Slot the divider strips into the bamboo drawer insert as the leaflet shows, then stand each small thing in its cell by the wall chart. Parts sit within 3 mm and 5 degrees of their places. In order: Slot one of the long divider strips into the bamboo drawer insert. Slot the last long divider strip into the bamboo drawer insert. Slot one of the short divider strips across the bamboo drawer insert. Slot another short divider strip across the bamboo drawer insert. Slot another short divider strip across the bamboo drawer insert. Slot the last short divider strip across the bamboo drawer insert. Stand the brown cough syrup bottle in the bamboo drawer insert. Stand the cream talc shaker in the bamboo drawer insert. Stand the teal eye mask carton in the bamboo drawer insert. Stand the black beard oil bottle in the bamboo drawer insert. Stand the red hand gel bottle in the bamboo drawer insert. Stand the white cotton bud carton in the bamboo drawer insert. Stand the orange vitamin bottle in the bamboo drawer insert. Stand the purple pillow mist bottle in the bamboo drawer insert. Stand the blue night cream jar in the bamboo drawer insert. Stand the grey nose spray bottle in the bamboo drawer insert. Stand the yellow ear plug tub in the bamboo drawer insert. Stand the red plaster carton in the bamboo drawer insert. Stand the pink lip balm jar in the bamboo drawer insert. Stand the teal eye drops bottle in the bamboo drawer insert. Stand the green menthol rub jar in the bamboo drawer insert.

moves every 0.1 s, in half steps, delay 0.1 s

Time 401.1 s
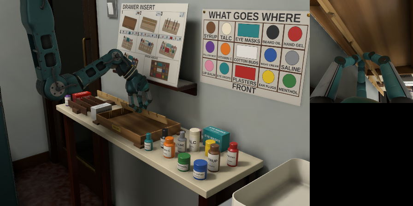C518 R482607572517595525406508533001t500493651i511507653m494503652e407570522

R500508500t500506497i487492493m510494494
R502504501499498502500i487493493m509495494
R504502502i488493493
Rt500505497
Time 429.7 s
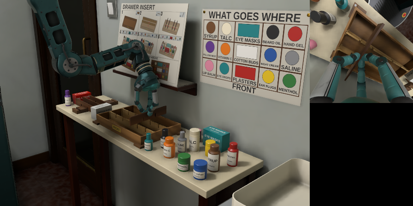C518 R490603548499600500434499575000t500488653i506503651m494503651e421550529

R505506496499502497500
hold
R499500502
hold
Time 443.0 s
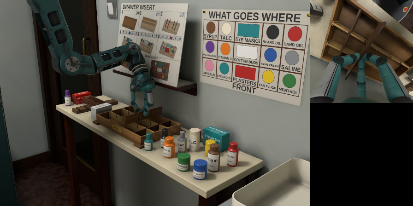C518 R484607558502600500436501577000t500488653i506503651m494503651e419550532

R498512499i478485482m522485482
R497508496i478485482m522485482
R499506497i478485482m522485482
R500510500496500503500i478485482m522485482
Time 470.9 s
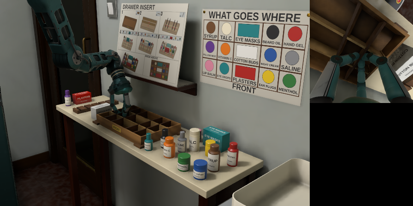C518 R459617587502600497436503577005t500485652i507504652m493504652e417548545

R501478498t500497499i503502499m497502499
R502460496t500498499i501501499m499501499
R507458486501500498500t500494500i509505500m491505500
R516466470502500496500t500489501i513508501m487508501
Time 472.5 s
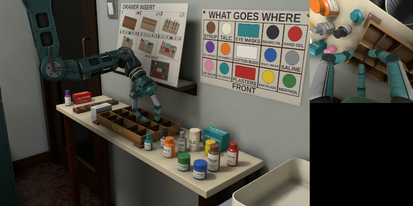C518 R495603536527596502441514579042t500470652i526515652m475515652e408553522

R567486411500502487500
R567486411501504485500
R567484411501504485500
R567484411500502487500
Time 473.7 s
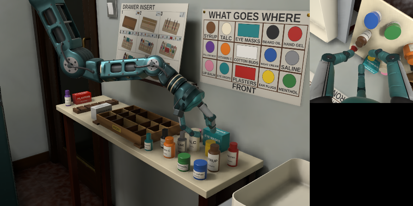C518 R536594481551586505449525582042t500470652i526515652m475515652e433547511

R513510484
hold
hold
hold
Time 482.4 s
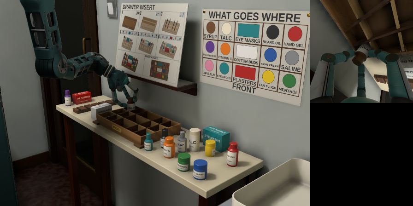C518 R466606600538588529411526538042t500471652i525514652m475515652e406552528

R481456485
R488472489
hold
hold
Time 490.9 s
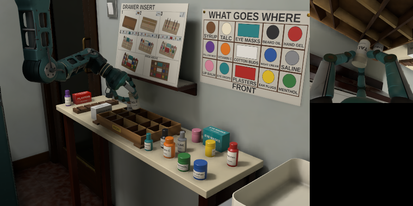C518 R471597585553574542438500578032t500475651i521512651m479512651e401553515

Ri491492495m508493496
Ri491491495m508492496
Ri491491495m508492496
Ri491491495m508492496
Ri491491495m508492496
Ri491491496m508492497
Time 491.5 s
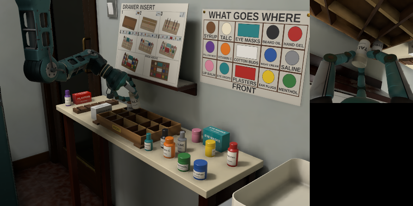C518 R471597588553572545436500577032t500475651i521512651m479512651e401553516

Ri491491496m508492497
R500502500i491491495m508492496
R504512502497498505500i491491495m508492496
R509524505493498512500i491491495m508492496
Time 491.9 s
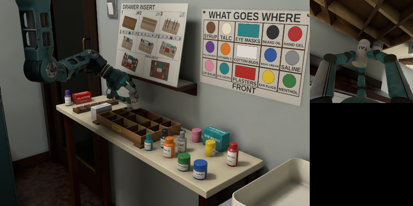C518 R471598588553572544436499577032t500475651i521512652m479512652e401553516

R517536511488500519500i492491495m508492496
R519542515484500521500i492491495m508492496
R518540517485500519500i492491495m508492496
R516532513486500518500i492491495m508492496
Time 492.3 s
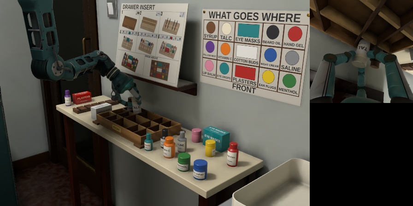C518 R474604590544581539436498577032t500475651i521512652m479512652e405553523

R510522507489500512500i492491495m507492496
R504514505i492491495m507492496
R502508501i492491495m507492496
Ri492491495m507492496
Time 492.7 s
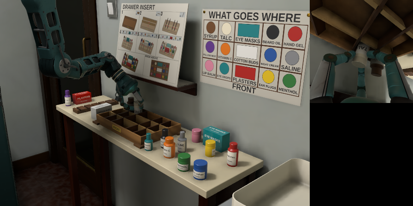C518 R476610592537587533436498577032t500475651i521512651m479512652e409552530

Ri492491496m508492496
R500502500i492491495m508492496
R500502500499500502500t500507497i494493497m506494497
Rt500502499i498498499m502498499
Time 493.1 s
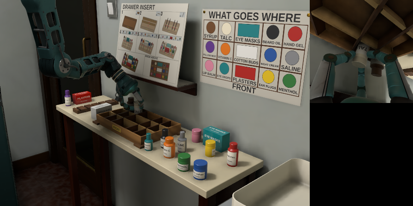C518 R476610592537587533436498577032t500475651i521512651m479512651e410552530

Rt500499500i501500500m499500500
Rt500499500i501501500
Rt500498500i502501500m499501500
Rt500498500i502501500m498501500
Rt500494500i506503500m494503500
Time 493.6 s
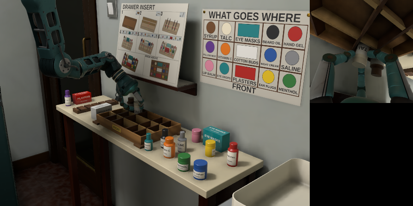C518 R476610592537587533436498577036t500473651i522513651m477513652e410552530

Rt500494501i506504501m493504501
Rt500495501
Ri504502501
R498498499
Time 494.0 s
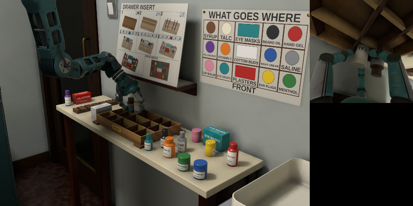C518 R476610591536587533436498577049t500467652i528516652m471517653e410552530

R490486493t500499500
R482472483
R475464478
R472460476
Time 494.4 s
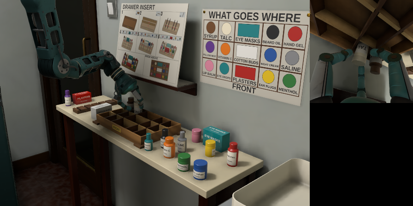C518 R475609591537587533436498577052t500466652i530517652m470517653e408552528

R474464477
R480472483
R489484490
hold
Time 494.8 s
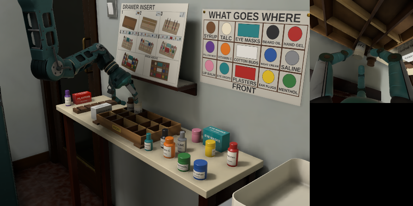C518 R469600585537587533436498577052t500466652i530517652m470517653e405553522

hold
hold
hold
R505492482496500498500t500495500i505503500m495503500
R513484459492502494500
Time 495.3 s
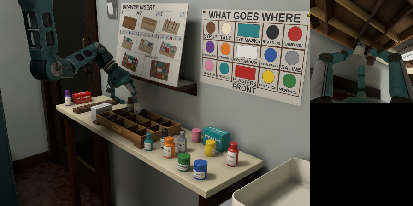C518 R469600585537587533436498577052t500466652i530517652m470517653e405553522

R533484434487502491500
R549490420481502488500t500498500
R562494413481504485500
R567498411479504484500
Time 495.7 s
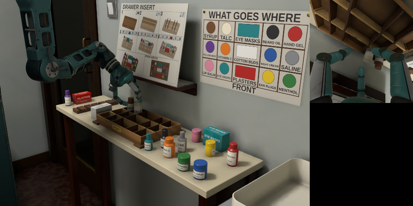C518 R475597573542587525437508577063t500461652i535520653m465520653e402553518

R570500410479504484500
R571500413480504483500
R571500413481506481500
R573500414483506480500
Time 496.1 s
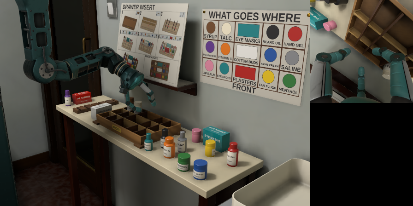C518 R488596556550585513440524577063t500460652i535520653m465520653e400553517

R574498415488506480500
R576498416492508480500
R573502417502508483500
R570504419512508490500
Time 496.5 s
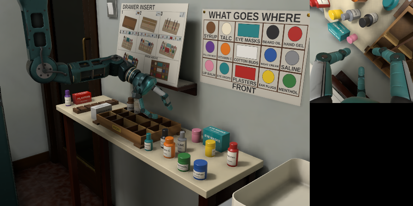C518 R506596536563578502448540576064t500460652i535520653m465520653e402553519

R562506429520508504500
R556508441526506516500
R560506455523502526500
R571504463519498533500
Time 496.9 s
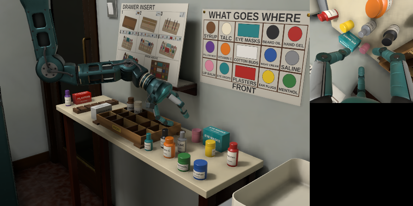C518 R519598521561579509452529583064t500460652i535520653m465520653e410553520

R591500473511496535500
R602498482505492534500
R601498488500490530500
R589500490498490526500
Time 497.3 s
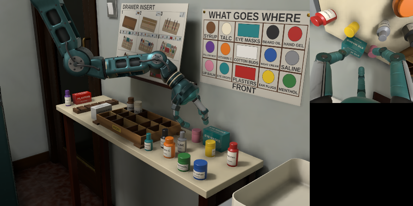C518 R536599516541590518445509583064t500460652i535520653m465520653e437546520

R574504494496492520500
R559510495497494514500
R535514498497496510500
R515508501
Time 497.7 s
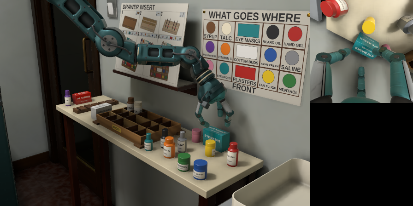C518 R552600515525595518439501579064t500460652i535520653m465520653e463529519

R502504501
hold
hold
hold
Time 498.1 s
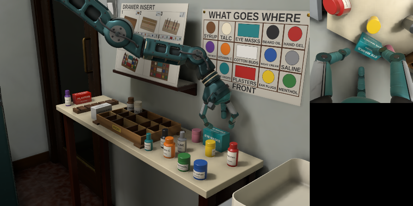C518 R554601515523596518438500578064t500460652i535520653m465520653e467524519

R500500500
hold
R500498500e496512500
Re491528500
Re488542501
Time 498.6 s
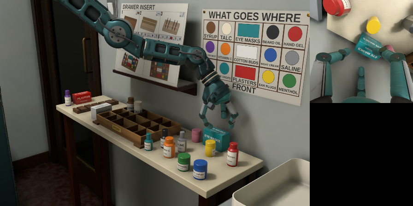C518 R554601514523596518438500579064t500460652i535520653m465520653e467525519

Re489548499
Re489550499
Re494548499
Re496544500
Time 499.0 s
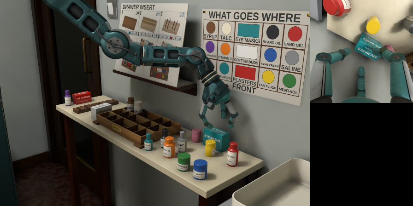C518 R554601515523596518438500579064t500460652i535520653m465520653e464534519

Re498538499
R500500500e498532499
R500502500e500522500
Re501514498
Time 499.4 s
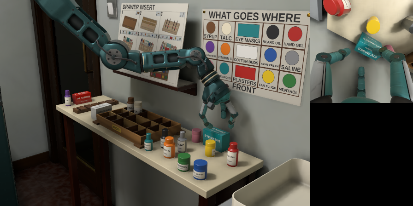C518 R554601515523596518438501579064t500460652i535520653m465520653e464543519

hold
hold
hold
hold
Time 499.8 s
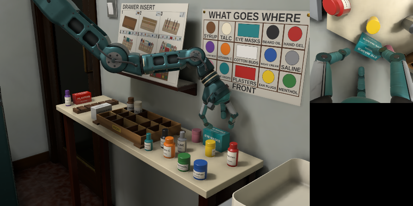C518 R554601514523596518438500578064t500460652i535520653m465520653e464545519

R497518501502498501500
R496536500502496501500
R496548500
R497546501
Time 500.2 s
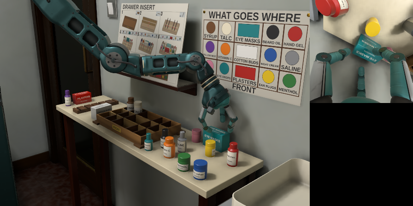C518 R553606515522596519437499577064t500460652i535520653m465520653e463544518

R499538502
R502526501
R500514500
hold
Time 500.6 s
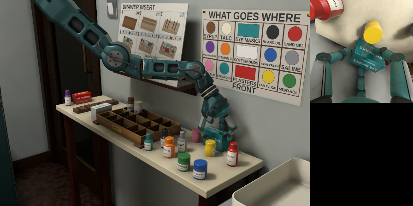C518 R553613515522596519437499577064t500460652i535520653m465520653e465543518

hold
Rt500503500i497499500m503498500
Rt500505500i496497500m505497500
hold
Rt500505500i496497500m505497500
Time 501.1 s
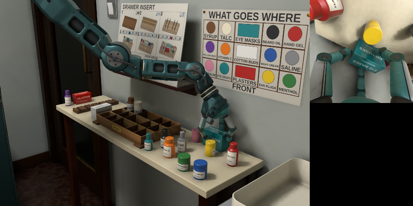C518 R553613515522596519437499577059t500463652i533519653m467519653e465543518

Rt500505500i496497500m505497500
Ri496497500
Rt500502499i496498499m504498498
Rt500504498i493496497m507496497
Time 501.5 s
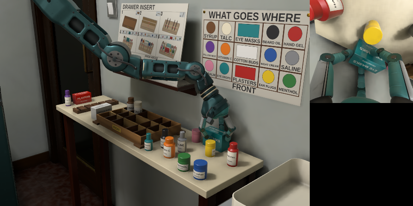C518 R553613515522596519437499577050t500467653i530517653m471517653e465543518

hold
Ri494497498m506497498
R500496500
R500476500501500498500
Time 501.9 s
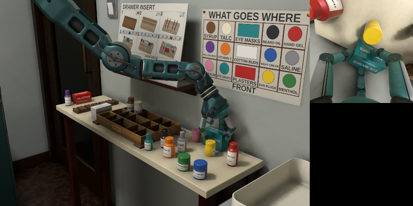C518 R553613515522596519437499577049t500467652i529517652m472516652e464543518

R496454498501500494500
R485438494505498487500
R472432490508496477500
R455434492510496472500
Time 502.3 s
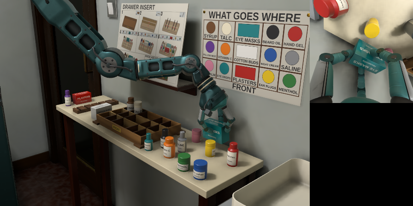C518 R552603514529593521436502577049t500468652i529517652m472516652e459548518

R439440495510496472500
R422452506509496480500
R409464518507496490500
R400478531504496502500
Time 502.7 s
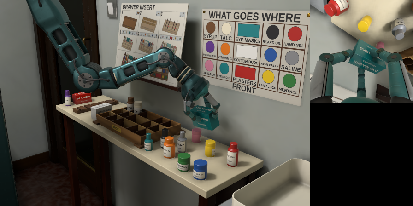C518 R538591514544586527435509576049t500468652i529517652m472516652e441561516

R397488541501498512500
R400500551501498516500
R404508558502498517500
R410512568501500514500
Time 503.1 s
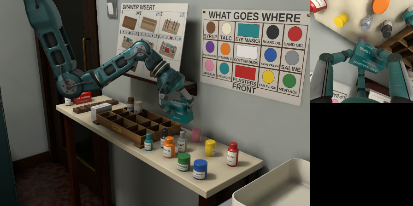C518 R517589523537588529434504575049t500468652i529517652m472516652e426566519

R416514573502502513500
R421518581505502507500
R426520588508502502500
R435516593510502494500
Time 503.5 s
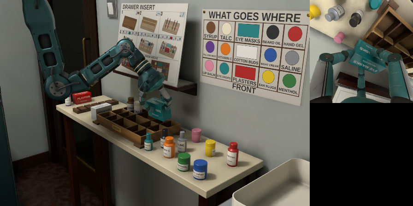C518 R499592538532590530435498576049t500468652i529517652m472516652e413569521

R442514596511502488500
R450514598513502484500
R459516596515502481500
R473520576511500483500
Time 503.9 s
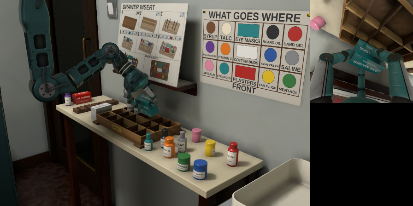C518 R488595558541584536436498577049t500468652i529517652m472516652e401569518

R488524553508500489500
R498518529506500494500
hold
hold
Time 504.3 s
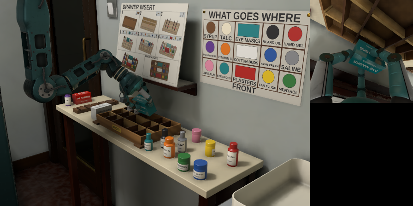C518 R486599568548578540436499577049t500468652i529517652m472516652e399569516

hold
hold
R505510503499498502500
R511524506497498505500
R517536511491500513500
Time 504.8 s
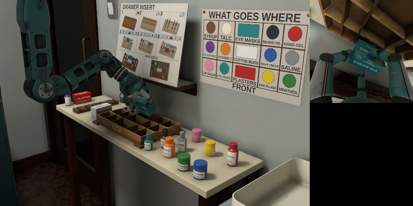C518 R486600568547579540436499577049t500468652i529517652m472516652e399569516

R518540514485500519500
R518536514485500519500
R514530512486500518500
R508522506490500511500
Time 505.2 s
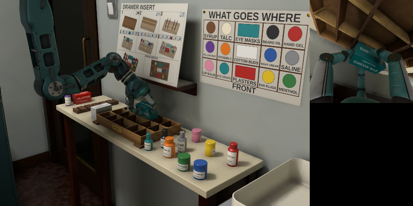C518 R489608570538586533436498577049t500468652i529517652m472516652e406569522

R503514504494500506500
R500508500
hold
hold
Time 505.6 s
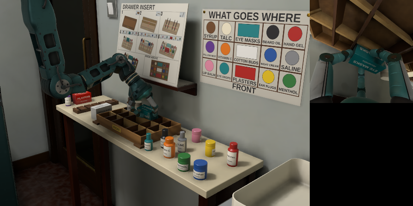C518 R490611571533590529436499577048t500468652i529516652m472516652e410569525

Rt500502500i497497499m504498499
Rt500501500i499499500m501499500
Rt500499500i501500500m499500500
Rt500499500i501501500
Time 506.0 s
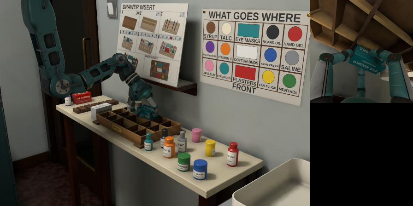C518 R490611571533590529436498577049t500467652i528516652m472516652e410569525

Rt500498500i502501501m499501500
Rt500497500i503502501m498501500
Rt500494500i507504501m494503500
Rt500489500i514508501m488507499
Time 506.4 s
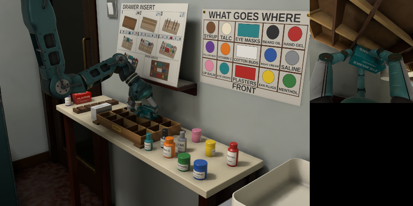C518 R490611571533590529436498577052t500465652i529517651m470517653e410569525

Rt500488501i519511501m488507500
Rt500491500i521512501m492505500
Rt500495500i519511500
Ri502501500
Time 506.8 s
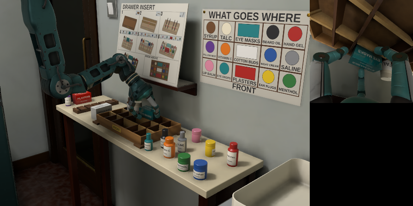C518 R490611571533590529436498577081t500453653i543525652m458524652e410569525

R498498499i495497500
R491488491
R482478483i495497500
R474472477
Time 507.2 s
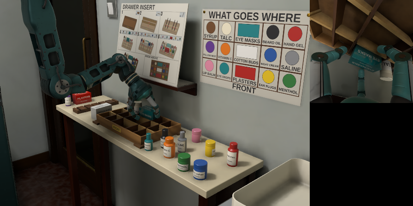C518 R489610571533590529436499577084t500451652i545526652m457525653e410569525

R470470475
R472472476
R478476482
R488488489
